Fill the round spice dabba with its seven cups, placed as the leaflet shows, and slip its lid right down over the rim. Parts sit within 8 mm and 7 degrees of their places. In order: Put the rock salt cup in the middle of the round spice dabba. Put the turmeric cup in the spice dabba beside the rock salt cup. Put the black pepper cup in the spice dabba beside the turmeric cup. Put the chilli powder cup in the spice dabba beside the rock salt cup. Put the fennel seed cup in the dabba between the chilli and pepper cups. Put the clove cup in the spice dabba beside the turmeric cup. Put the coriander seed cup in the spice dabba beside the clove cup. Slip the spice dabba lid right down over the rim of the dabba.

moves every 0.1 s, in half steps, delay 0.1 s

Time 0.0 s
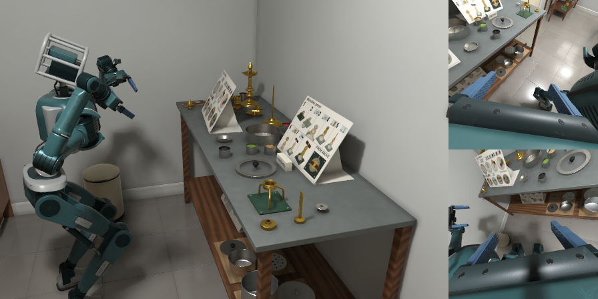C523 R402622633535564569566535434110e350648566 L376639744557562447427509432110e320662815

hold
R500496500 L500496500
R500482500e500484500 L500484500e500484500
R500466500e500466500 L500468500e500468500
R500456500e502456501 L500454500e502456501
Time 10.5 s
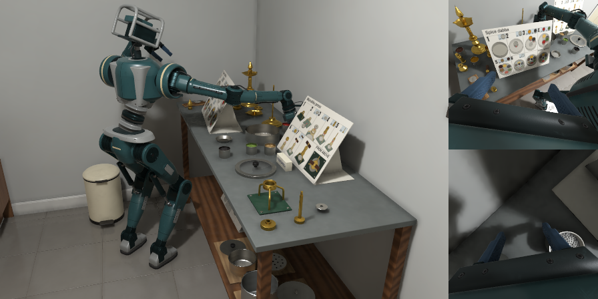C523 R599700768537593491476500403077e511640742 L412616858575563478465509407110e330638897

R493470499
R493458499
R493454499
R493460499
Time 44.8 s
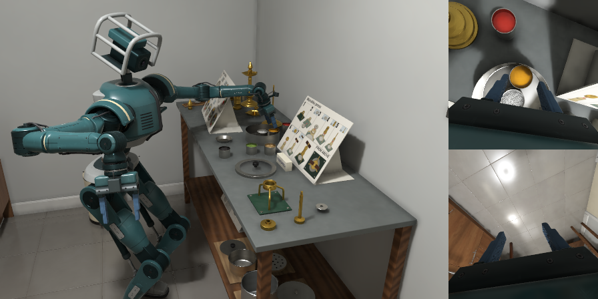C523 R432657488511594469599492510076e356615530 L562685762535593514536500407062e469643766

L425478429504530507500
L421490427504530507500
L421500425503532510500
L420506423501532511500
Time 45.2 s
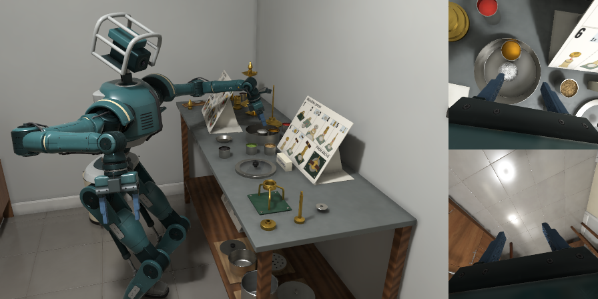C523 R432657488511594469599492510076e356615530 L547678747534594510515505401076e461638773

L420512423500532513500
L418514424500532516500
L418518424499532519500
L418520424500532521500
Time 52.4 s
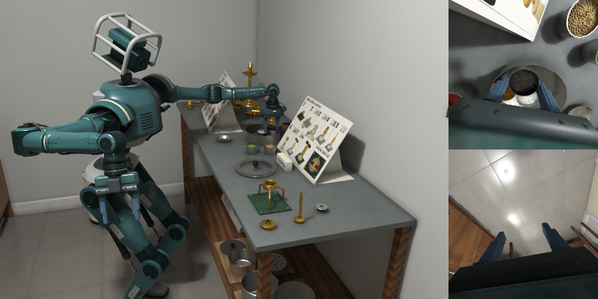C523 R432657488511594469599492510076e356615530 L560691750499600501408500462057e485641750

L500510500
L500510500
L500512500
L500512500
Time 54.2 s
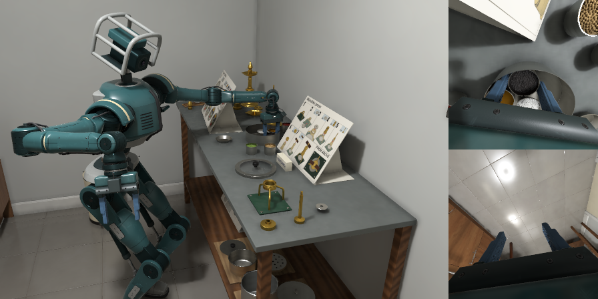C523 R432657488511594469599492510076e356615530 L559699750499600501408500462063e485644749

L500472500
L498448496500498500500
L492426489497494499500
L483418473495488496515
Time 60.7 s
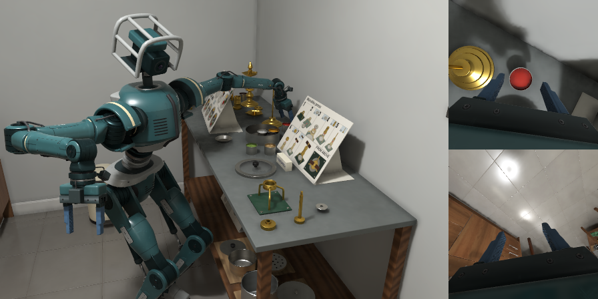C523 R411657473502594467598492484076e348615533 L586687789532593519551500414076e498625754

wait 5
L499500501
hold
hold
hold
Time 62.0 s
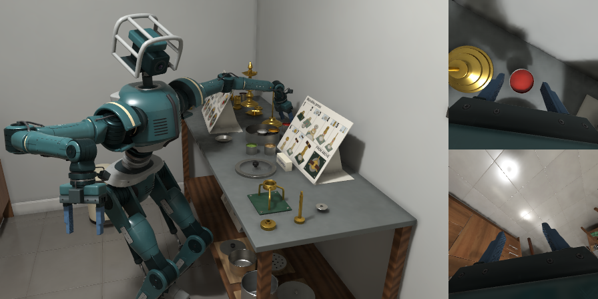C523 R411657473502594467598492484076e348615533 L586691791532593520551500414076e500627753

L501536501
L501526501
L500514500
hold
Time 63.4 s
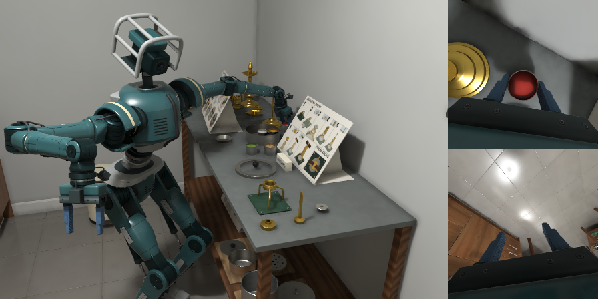C523 R411657473502594467598492484076e348615533 L587697791532593519551500414057e502630752

L490418493499502499500
L471416481500504500500e448448527
L451426466500508500500e430434531
L433452456500510500500e417432529
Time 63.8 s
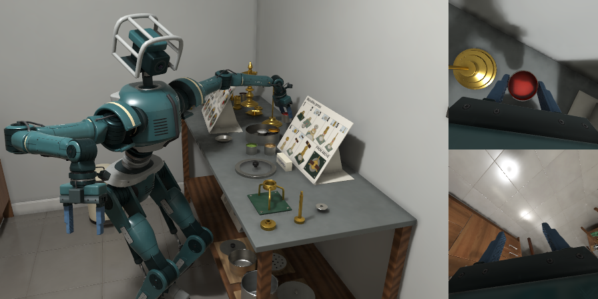C523 R411657473502594467598492484076e348615533 L584680789533593519550500413057e495622756

L422476447500512500500
L417492441499512501500
L414498441497512503500
L415502440497512500500
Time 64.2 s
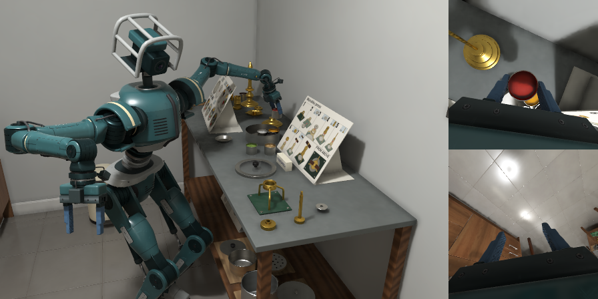C523 R411657473502594467598492484076e348615533 L568673778534592517543501410057e476607761

L417504441497512500500
L417508441499514501500e428472494
L418514443499514501500e431478491
L425524447499512501500e444482490
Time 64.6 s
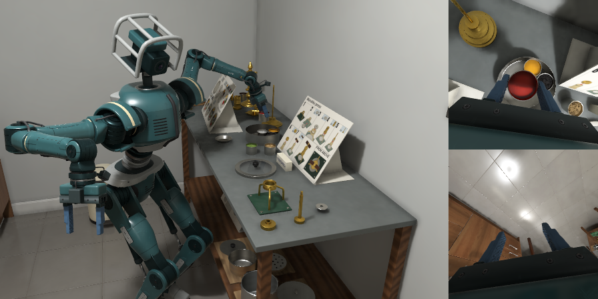C523 R411657473502594467598492484076e348615533 L550674765536592513534500406057e459598760

L435534454499510501500e458486490
L460536472e482494495
L483532488500502500500e501502501
L496520496
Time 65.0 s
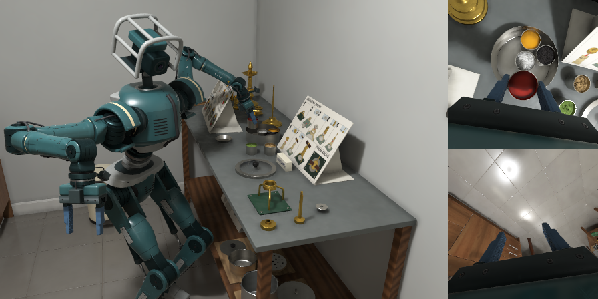C523 R411657473502594467598492484076e348615533 L536680756536593510528500404057e450595758

hold
L500500500
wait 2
L500500500
hold
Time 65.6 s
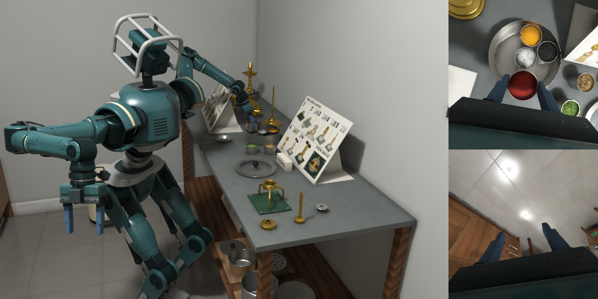C523 R411657473502594467598492484076e348615533 L536683756536593510527500404057e451596759

L504500502
L506502503
L504506504
L501508501
L500510500
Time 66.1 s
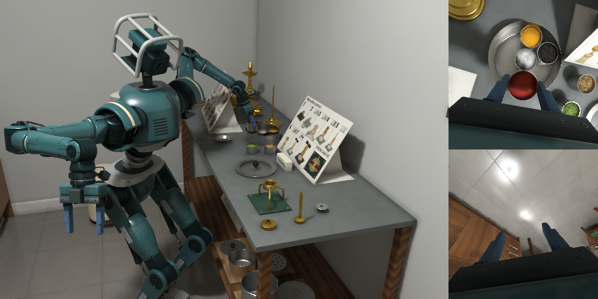C523 R411657473502594467598492484076e348615533 L537684756536593510527500404057e452596759

L499510499
L497508500
L497508500
L499510499
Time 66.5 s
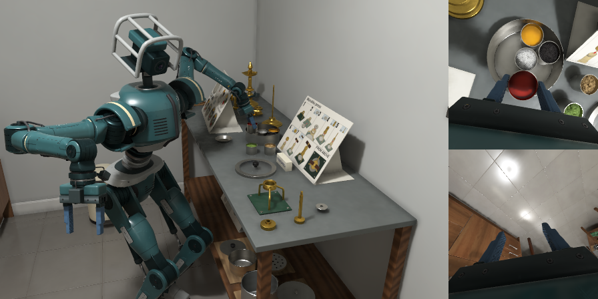C523 R411657473502594467598492484076e348615533 L536686756536593510527500404057e453596759

L499512499
L500512500
L500510500
L500510500
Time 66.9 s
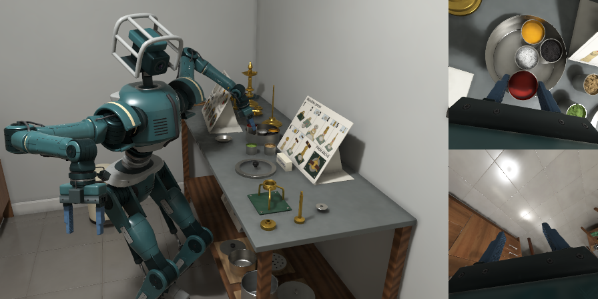C523 R411657473502594467598492484076e348615533 L536688756536593510527500404057e454597759

L500510500
L500510500
L500510500
L500512500
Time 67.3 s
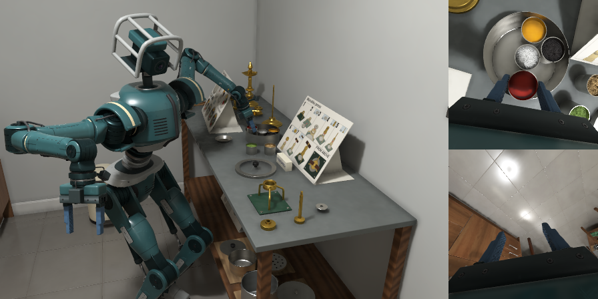C523 R411657473502594467598492484076e348615533 L536691756536593510527500404057e455598760

L500512500
L500510500
L500510500
L500510500
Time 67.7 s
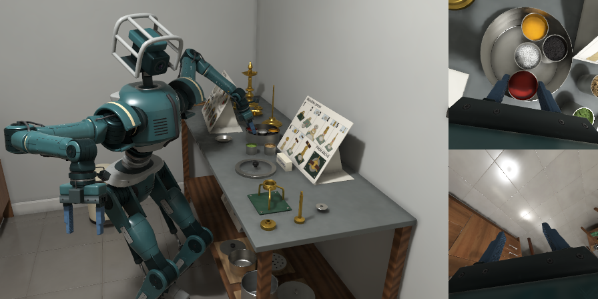C523 R411657473502594467598492484076e348615533 L536693756536593510527500404057e456599760

L500510500
L500510500
L500510500
L500510500
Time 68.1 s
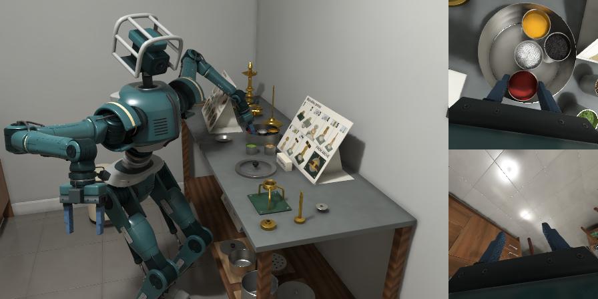C523 R411657473502594467598492484076e348615533 L536695756536593510527500404057e457599760

L500508500
hold
L500502500
hold
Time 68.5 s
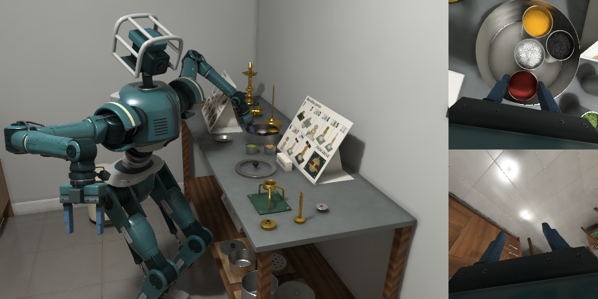C523 R411657473502594467598492484076e348615533 L536697756536593510527500404057e458600761

hold
L500500500500500500510
L500500500500500500504
hold
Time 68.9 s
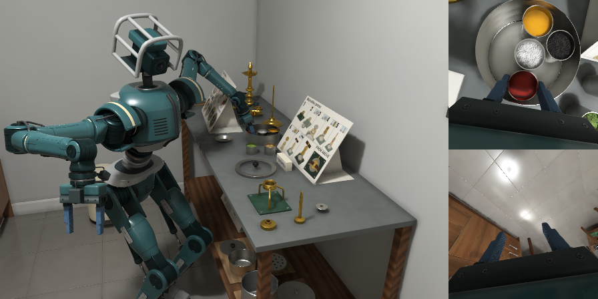C523 R411657473502594467598492484076e348615533 L536697756536593510527500404057e458600761

hold
hold
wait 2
L499480499
L500456497
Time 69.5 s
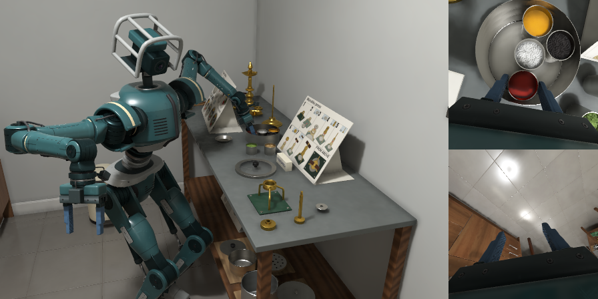C523 R411657473502594467598492484076e348615533 L536697756536593510527500404061e458600761

L496436487498496504500
L495428472497490508515e479480490
L494448448495480515500
L493476429492474518500
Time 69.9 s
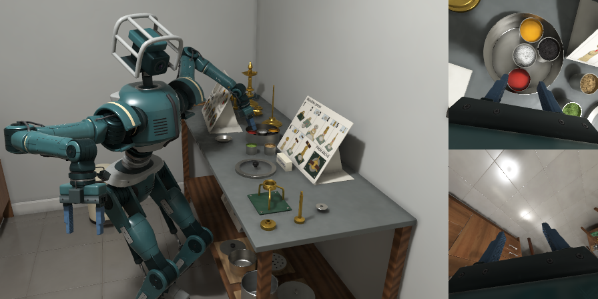C523 R411657473502594467598492484076e348615533 L536685753533594511531500405061e454596759

L494498421491472520500
L492510419490470521500
L492514419488470520500
L492516419487472518500
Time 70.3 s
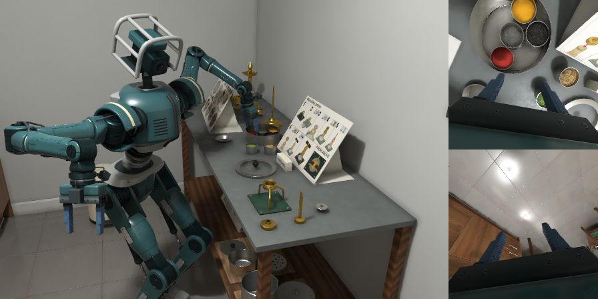C523 R411657473502594467598492484076e348615533 L534683736517598510550500414076e464596759

L492514422488472517500
L495512428488474514500
L496510446490480510500
L497506465493488507500
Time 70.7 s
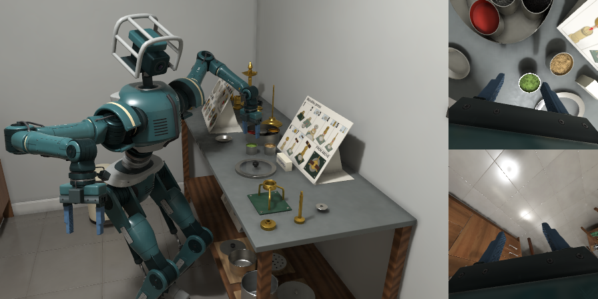C523 R411657473502594467598492484076e348615533 L533686719504600504568500426076e476602759

L499504482496494504500
L500502494
hold
hold
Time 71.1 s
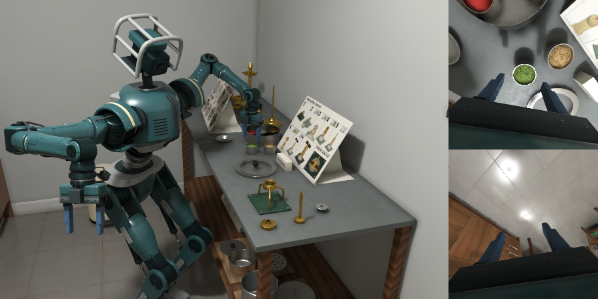C523 R411657473502594467598492484076e348615533 L532687714500600500572500431076e479604759

hold
L499514496e507514502
L497530491
L497540491
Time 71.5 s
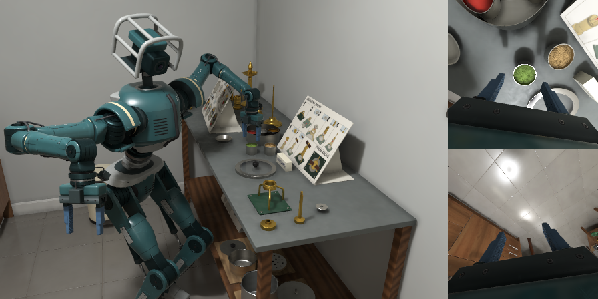C523 R411657473502594467598492484076e348615533 L532688714500600500572500431076e479605759

L497542494500500500493
L499536496
L499528499
L500516500
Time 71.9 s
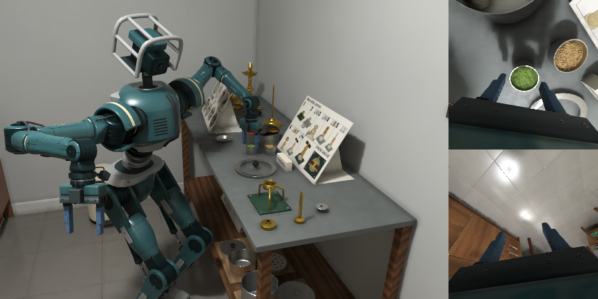C523 R411657473502594467598492484076e348615533 L532696713500600500572500430069e483608759

hold
hold
L500500500500500500482
hold
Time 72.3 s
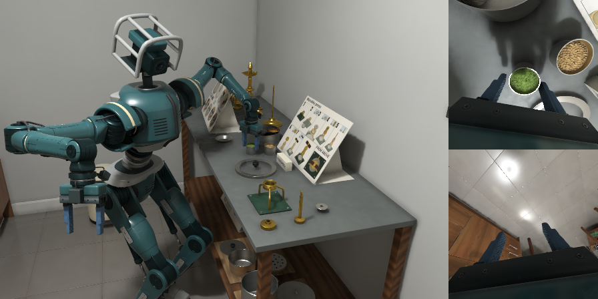C523 R411657473502594467598492484076e348615533 L532698713500600500572500431069e484609759

hold
hold
hold
hold
L500482500500500500490
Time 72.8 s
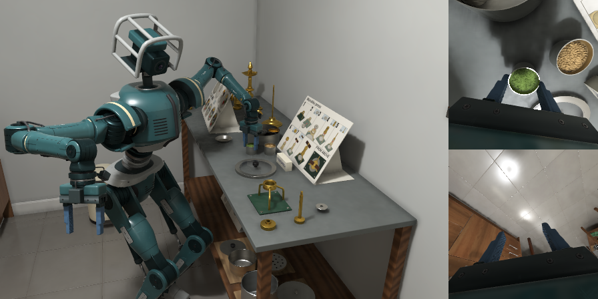C523 R411657473502594467598492484076e348615533 L532698713500600500572500431057e484609759

L501460501
L501436504500498500500
L505420511500494500500
L513422531500486500500
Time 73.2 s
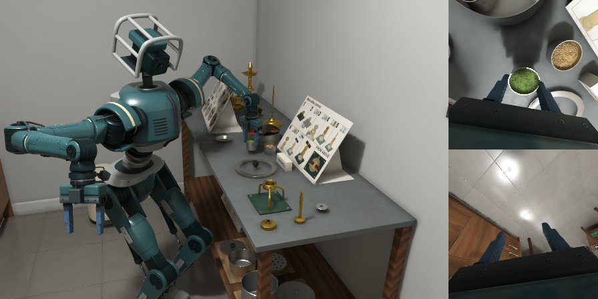C523 R411657473502594467598492484076e348615533 L532690713500600500572500431057e480606759

L524434552500476500500
L528458564499468501500
L531480567500466500500e487498501
L531496570500466500500
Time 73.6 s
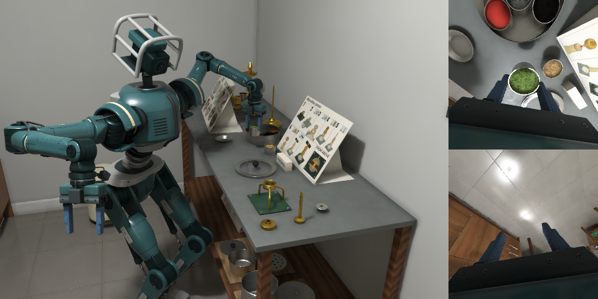C523 R411657473502594467598492484076e348615533 L536676723500600499583500444057e474601759

L531504570501466501500
L531512567503468500500
L527522557501472499500
L516528537500482500500
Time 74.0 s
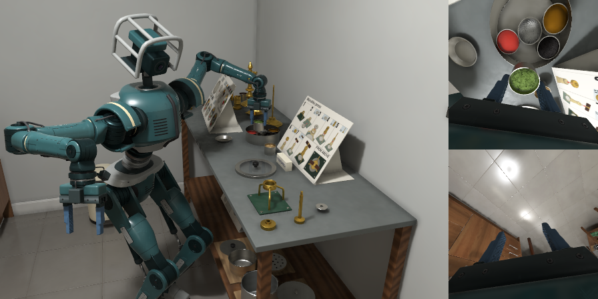C523 R411657473502594467598492484076e348615533 L543677738500600500594500467057e474602759

L508528517500492500500
L504518504
L500506500
hold
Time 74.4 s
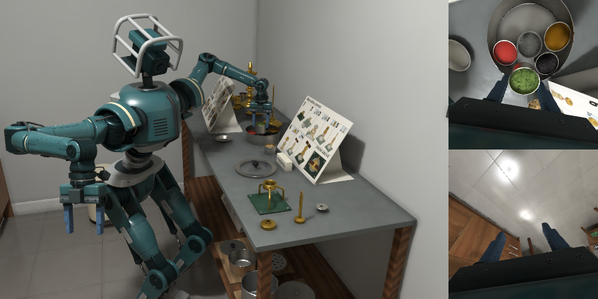C523 R411657473502594467598492484076e348615533 L545682744500600500597500475057e476603759

hold
hold
L500502500
L499506499
L499510499
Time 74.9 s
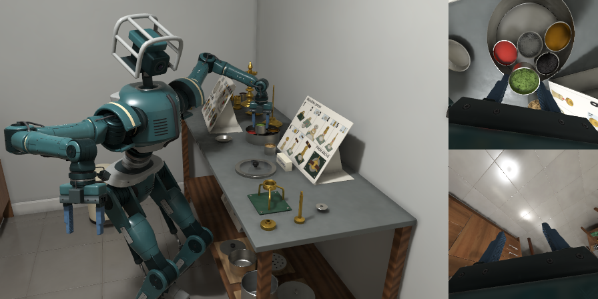C523 R411657473502594467598492484076e348615533 L545683743500600500597500475057e476603759

L500510500
L500510500
L499510499
L499508499
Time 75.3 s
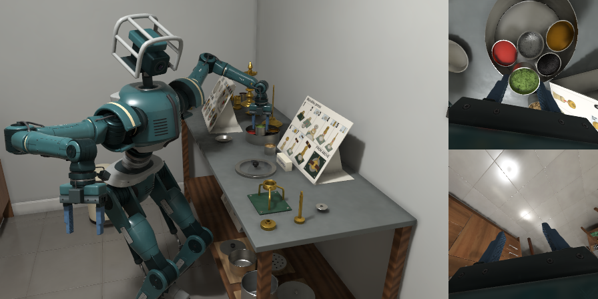C523 R411657473502594467598492484076e348615533 L545685743500600500597500475057e477603759

L500508497
L500510497
L500512500
L500510500
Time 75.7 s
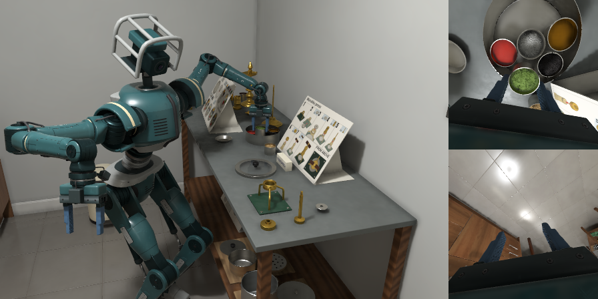C523 R411657473502594467598492484076e348615533 L545687743500600500597500475057e477604759

L500510500
L500510500
L500510500
L500512500
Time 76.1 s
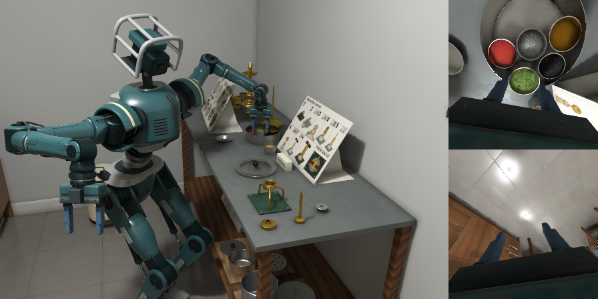C523 R411657473502594467598492484076e348615533 L545689743500600500597500475057e478604759

L500512500
L500510500
L500510500
L500510500
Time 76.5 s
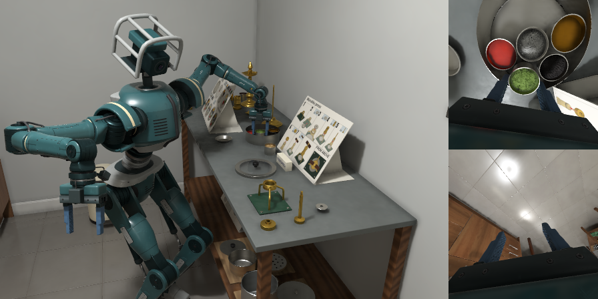C523 R411657473502594467598492484076e348615533 L545692743500600500597500475057e479605759

L500510500
L500510500
L500512500
L500512500
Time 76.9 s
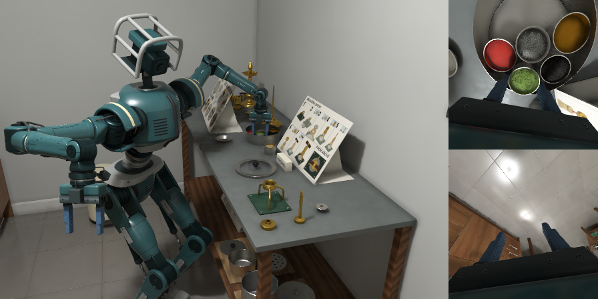C523 R411657473502594467598492484076e348615533 L545694743500600500597500475057e480606759

L500510500
L499510499
L499508499
L499506499
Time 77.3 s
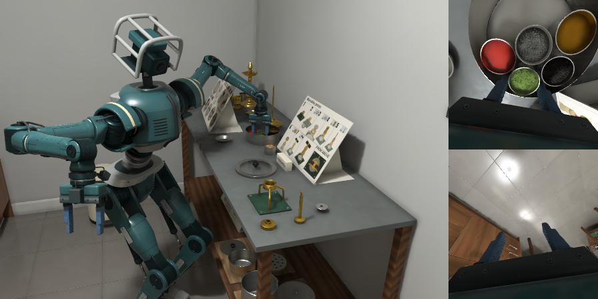C523 R411657473502594467598492484076e348615533 L545697743500600500597500475057e481606759

hold
L501502499
L501502499
hold
L499502499500500500500
hold
L499502499500500500510
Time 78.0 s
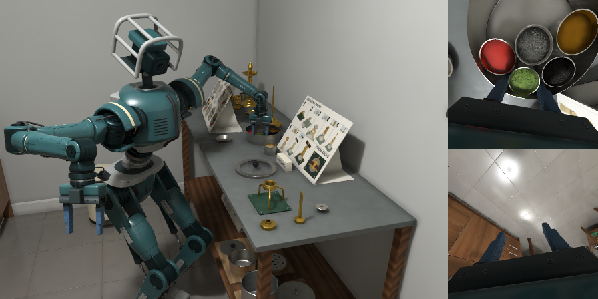C523 R411657473502594467598492484076e348615533 L545697743500600500597500475057e481607759

L499502499500500500504
hold
L501486501
L501466501e489496503
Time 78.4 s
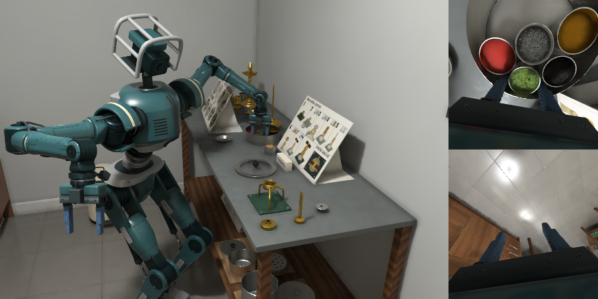C523 R411657473502594467598492484076e348615533 L545698743500600500597500475061e481607759

L499440496e476488504
L495418491501504499515e472482502
L491406481503510497500e469474499
L487406469504516496500e468472498
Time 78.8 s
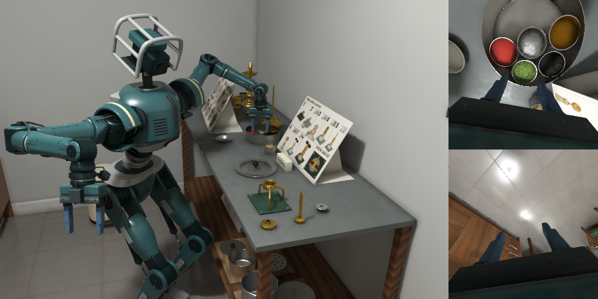C523 R411657473502594467598492484076e348615533 L544685742501600501597500474066e476604760

L481410457506522494500e468476498
L479412451507524493500e470480498
L477416450509526492500e477484497
L477418447507528490500
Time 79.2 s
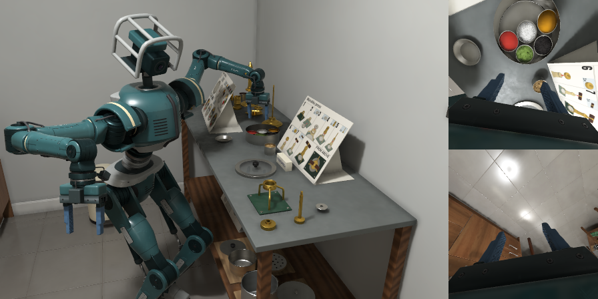C523 R411657473502594467598492484076e348615533 L541665733506600505591497460076e469598759

L476418443506528492500
L476418443506528492500
L476420443504528490500
L476420443503528489500
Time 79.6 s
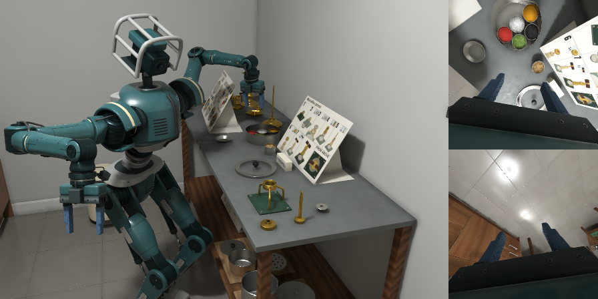C523 R411657473502594467598492484076e348615533 L536647721515599509580493441076e466596758

L477422444502526490500
L480426447503526492500
L486442456502522493500
L489460469500514494500
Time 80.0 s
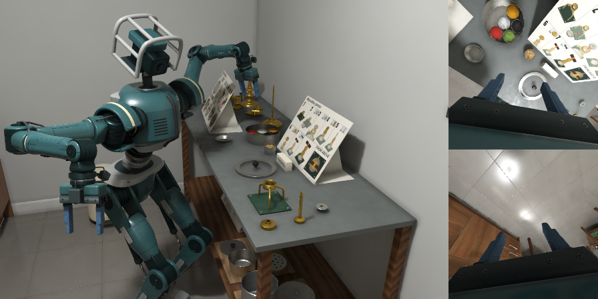C523 R411657473502594467598492484076e348615533 L531629709524597508566490426076e467593757

L495478483
L497492494500502500500
L500500500
hold
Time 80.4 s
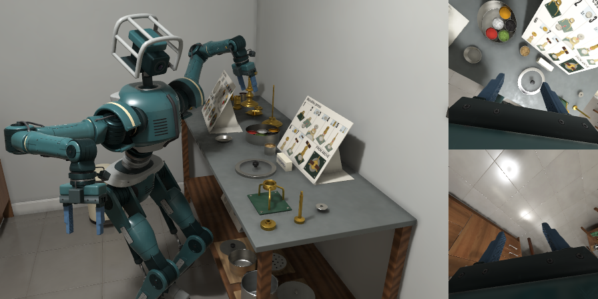C523 R411657473502594467598492484076e348615533 L529623704527596507561489421076e468591756

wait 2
B499500500
B498502500
L500500500 B496505501
B493508501
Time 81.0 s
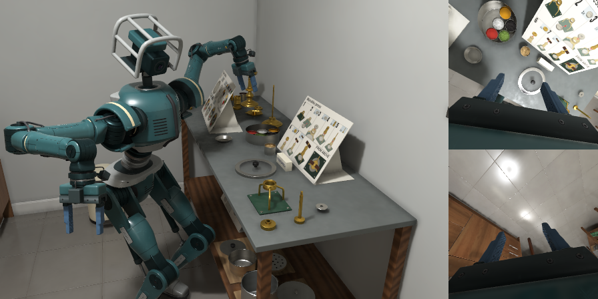C523 R411657474502594467598492484076e348615534 L529623705527596507561488421076e467591757

B490510500
B488513500
B485516501
B483518501
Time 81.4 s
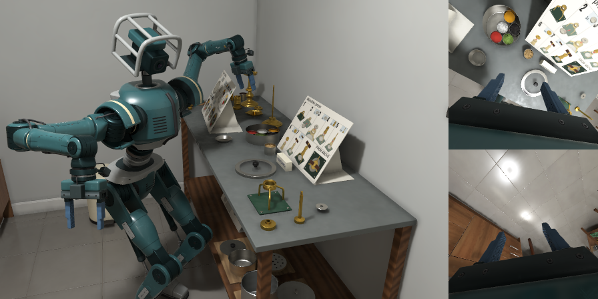C523 R410658480503594467598492484076e347615539 L527623712527596507561489421076e466591762

B481520501
B478523502
B476526502
B474528501
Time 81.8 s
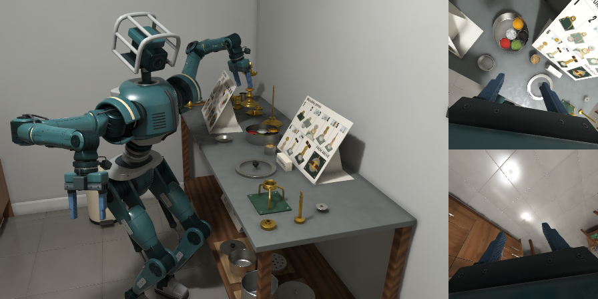C523 R407658493503594467598492484076e344615551 L523623725527596507561489422076e462591774

B473529501
B471531502
B469533502
B468534502
